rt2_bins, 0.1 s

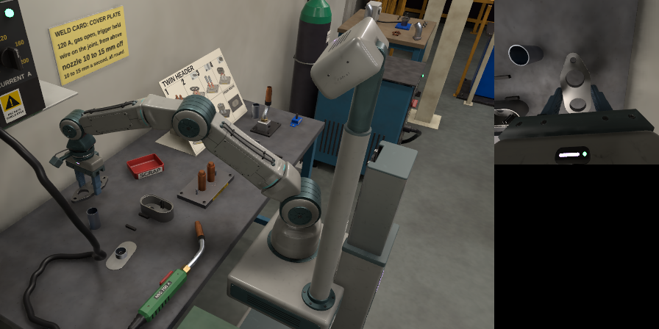R 672 212 63, 0 1 -100, 100 1 0, 54. Base. Camera -210 876 892, 37 -73 -58, -87 -48 5

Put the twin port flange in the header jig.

0 118 118 139 128 128 128 158 128 128 128
